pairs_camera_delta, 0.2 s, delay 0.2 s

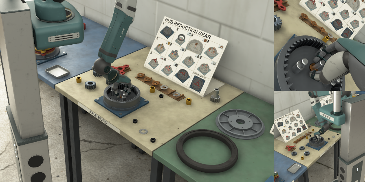R -72 17 1901, -4 80 59, 83 -31 47, 23, tips 16 29 124, 24 67 126, 6 66 125. Base. Camera 1084, 3 -84 -54

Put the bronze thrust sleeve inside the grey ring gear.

position x=+0 y=-5 z=-3 rotation rx=+0.1 ry=-0.1 rz=+0.0 grip=+12 thumb thumb_x=-1 thumb_y=-8 thumb_z=+0 index index_x=+0 index_y=+3 index_z=-1 middle middle_x=+0 middle_y=+4 middle_z=+0
